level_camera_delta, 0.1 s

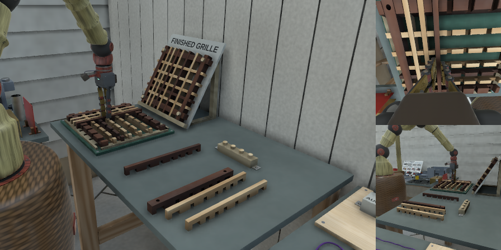R -331 477 1255, 0 100 -1, 62 0 -78, 11. Base. Camera 1386, 1 39 92, 100 -2 0

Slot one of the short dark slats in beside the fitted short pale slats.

R500489500500500500515 B500500500
